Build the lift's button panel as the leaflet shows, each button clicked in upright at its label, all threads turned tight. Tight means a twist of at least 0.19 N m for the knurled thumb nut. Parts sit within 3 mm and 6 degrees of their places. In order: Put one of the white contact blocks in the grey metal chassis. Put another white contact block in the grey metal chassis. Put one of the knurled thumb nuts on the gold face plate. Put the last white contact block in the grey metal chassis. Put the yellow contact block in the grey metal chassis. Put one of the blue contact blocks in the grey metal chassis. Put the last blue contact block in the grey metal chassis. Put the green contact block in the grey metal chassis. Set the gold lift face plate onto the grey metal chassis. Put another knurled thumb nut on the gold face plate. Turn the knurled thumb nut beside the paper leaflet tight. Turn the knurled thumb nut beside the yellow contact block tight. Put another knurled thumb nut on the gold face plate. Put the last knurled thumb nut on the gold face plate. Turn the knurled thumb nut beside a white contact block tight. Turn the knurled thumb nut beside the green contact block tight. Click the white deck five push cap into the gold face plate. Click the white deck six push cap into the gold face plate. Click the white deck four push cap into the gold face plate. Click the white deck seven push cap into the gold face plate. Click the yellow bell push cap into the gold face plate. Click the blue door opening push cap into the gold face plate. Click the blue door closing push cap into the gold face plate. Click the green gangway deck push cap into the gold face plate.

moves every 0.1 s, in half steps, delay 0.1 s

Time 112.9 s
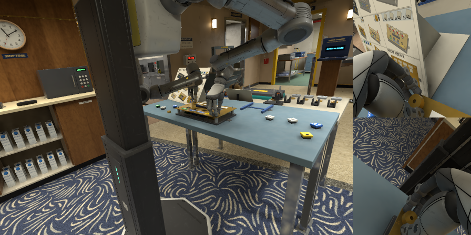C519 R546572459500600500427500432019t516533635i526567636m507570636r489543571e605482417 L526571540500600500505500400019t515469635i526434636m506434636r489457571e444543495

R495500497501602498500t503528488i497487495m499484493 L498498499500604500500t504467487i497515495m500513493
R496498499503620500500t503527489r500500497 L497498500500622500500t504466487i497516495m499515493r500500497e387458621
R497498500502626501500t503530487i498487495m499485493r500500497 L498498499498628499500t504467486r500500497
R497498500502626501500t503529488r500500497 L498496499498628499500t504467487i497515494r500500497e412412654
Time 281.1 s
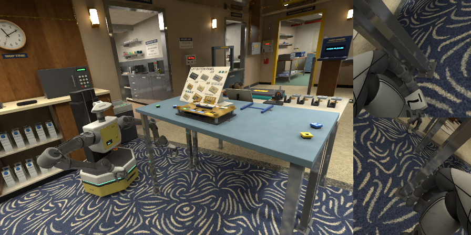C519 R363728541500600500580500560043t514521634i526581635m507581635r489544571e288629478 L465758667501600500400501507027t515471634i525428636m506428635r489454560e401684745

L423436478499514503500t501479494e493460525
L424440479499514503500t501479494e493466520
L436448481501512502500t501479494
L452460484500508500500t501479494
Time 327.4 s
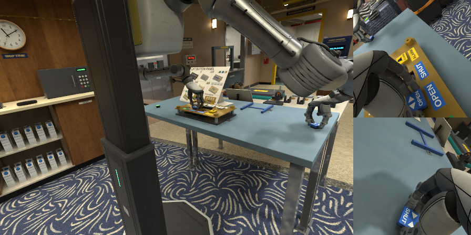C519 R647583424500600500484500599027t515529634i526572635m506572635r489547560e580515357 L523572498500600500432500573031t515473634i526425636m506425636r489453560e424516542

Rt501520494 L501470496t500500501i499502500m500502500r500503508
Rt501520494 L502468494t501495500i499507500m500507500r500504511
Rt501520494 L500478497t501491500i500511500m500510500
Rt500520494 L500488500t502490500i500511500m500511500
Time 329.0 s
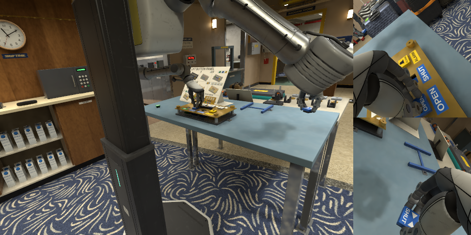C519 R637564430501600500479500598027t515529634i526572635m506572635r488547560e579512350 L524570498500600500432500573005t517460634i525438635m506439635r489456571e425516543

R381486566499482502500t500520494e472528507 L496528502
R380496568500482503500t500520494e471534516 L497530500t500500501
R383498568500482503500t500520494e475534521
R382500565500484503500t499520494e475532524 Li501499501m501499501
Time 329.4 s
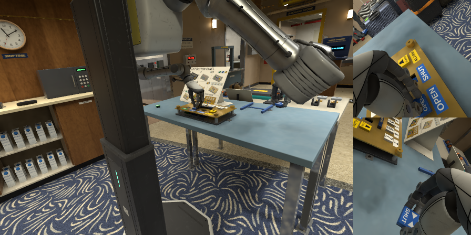C519 R613561443501600500467500594027t515529634i526572635m506572635r488547560e574517350 L524570498500600500432500573005t517461634i525439635m506439635r489456571e425516542

R384500566500484500500t499520494e476532529
R382500565502482501500t499520494e477532535 L497524500
R384498563502482501500t499520494e477534541 L496514502t500501501i500498501m500497501
R384498563500484503500t499520494e477534548 L496504502t499506501i500493501m500493501
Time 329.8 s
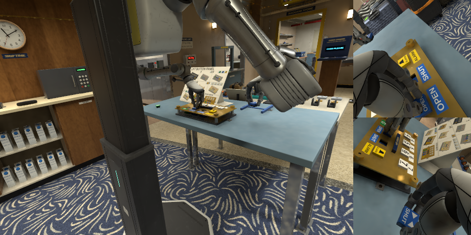C519 R589561456501600500456500590027t515529634i526572635m506572635r488547560e569524356 L524570498500600500432499573005t517460634i526439635m507439635r489456571e426516543

R382498565499484502500t499520494e475532554 L497490500t498510500i500490500m500490500
R381498564500482500500t499520494m500490496e473530560 L496472502t498511500i500490500m500490500
R380498561502482501500t499520494e471528563 L490454503501494498500t499505500i500497500m500496500
R380500561502482501500t499520494e467528568 L468462526501468498500t500500499i500501500m500501500e443500486
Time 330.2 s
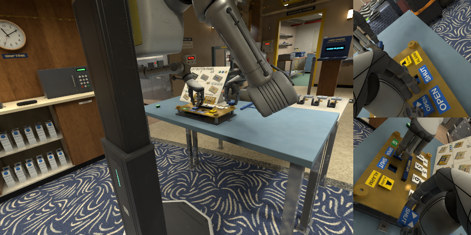C519 R565561470501600500445501584027t515529634i526572635m507572635r488547560e564531367 L523567498500600500432500573024t515469635i526429636m507428635r489456571e425515544

R382504559500484500500t499520494e465528571 L442482554500438500500t500500499i500501500m500501500e391510452
R384512559500484500500t499520494e462524571 L421496573500418500500t499504500i500496500m500497500
R390524558502484501500t499520494e460522565 L415500581500410500500t499507500i500492500m500493500
R422536542502488501500t499520494 L415502584501406498500t498509500i500490500m500491500
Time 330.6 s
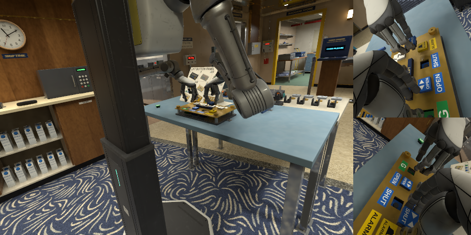C519 R542563482501600499436501577027t515529634i526572635m507572635r488547560e556536381 L512563510500600500407500537028t515471634i526428636m507427635r489456571e407516536

R457544521t499520494 L418502584503406500500t499507500m500493500
R486536505t499520494 L419500579502408501500
Rt499520494 L418500581502408501500
Rt499520494 L417500583503406502500
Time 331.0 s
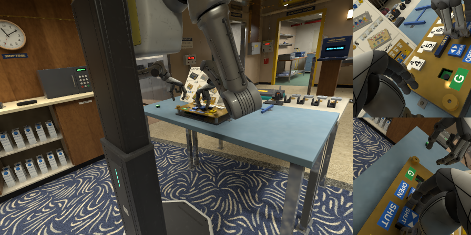C519 R533571487500600500433500574027t515529634i526572635m507572635r488547560e551539386 L495563527501600498404500473044t514479634i526419636m507419636r489456571e386520515

Rt499520494 L415502584503406502500
Rt499520494 L417502583503406502500
Rt499520494 L418502581503408502500
Rt499520494 L417502583503406502500
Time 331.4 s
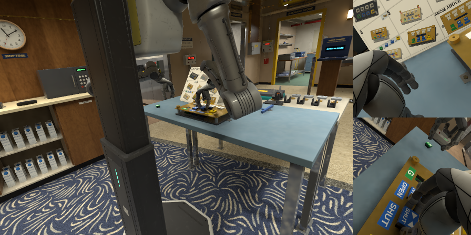C519 R533570487500600500433500574027t515529634i526572635m507572635r488547560e551539386 L479563545501600499440500420044t514479634i526419636m507419636r489456571e382526493

Rt499520494 L417504583503406502500
Rt499520494 L421514581502408504500
Rt498520494 L424522576500414503500
Rt498520494 L440532558500432503500
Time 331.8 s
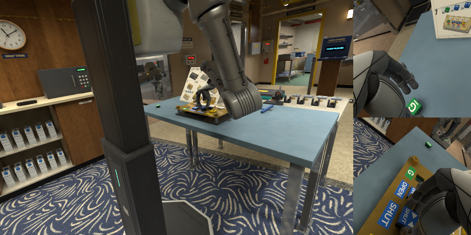C519 R533571487500600500433500574027t515529634i526572635m507572635r488547560e551539386 L462565562501600499500499400044t514479634i526419636m507419636r489456571e394534482

Rt498520494 L460536537503454502500
Rt498520494 L480528517503476502500e520506503
Rt498520494
Rt498520494
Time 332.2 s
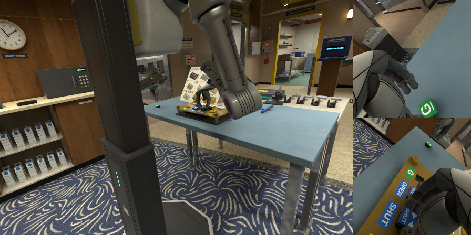C519 R533571487500600500433500574027t515529634i526572635m507572635r488547560e551539386 L455571569501600500528500404044t514479634i526419636m507419636r489456571e403538481

Rt498520494
Rt498520494
Rt498520494
Rt498520494
Rt498520494 L501498496
Rt498520494
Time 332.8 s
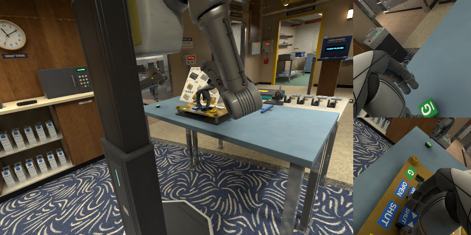C519 R533571487500600500433500574027t515529634i526572635m507572635r488547560e551539386 L455571569500600500528500404044t514479634i526419636m507419636r489456571e403538482

Rt498520494
Rt498520494
Rt498520494
R502498497t498520494 L501508498
R502498497500498500500t498520494 L500532500499500502500
R502500497t498520494 L498552499t501496500i500504500m500503500
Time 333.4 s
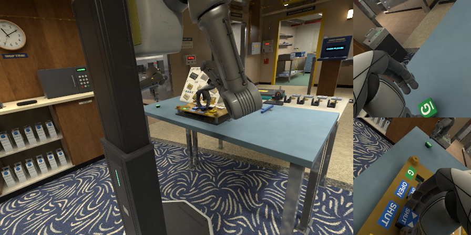C519 R533571487500600500433500574027t515529634i526572635m507572635r488547560e551539386 L455572569500600500528500404044t514479634i526419636m507419636r489456571e403538481

R501504496t498520494 L498554499t501493500i500507500m500507500
R500506497t498520494 L500542497t502490500i500510500m500510500
R500508497t498520494m500491497 L500520497t502490500i500506500m500510500
Rt498520494 Lt500500501m500506500
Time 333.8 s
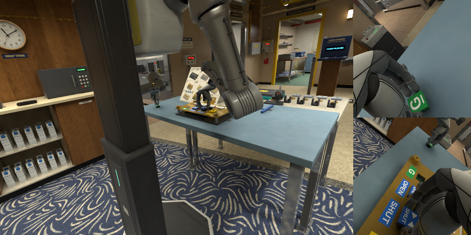C519 R534571487500600500432500574027t515529634i526572635m507572635r488547560e551539386 L455582569499600499528500404031t515473634i526426636m507426636r489456571e404539479

R500502497t498520494 Lt500495498i499504498m499503498
Rt498520494i498489497 Lt501486496i499508498m499506497r500500497
Rt498520494 Lt502477493i499510497m499508496
Rt498520494 Lt502478494r500500497
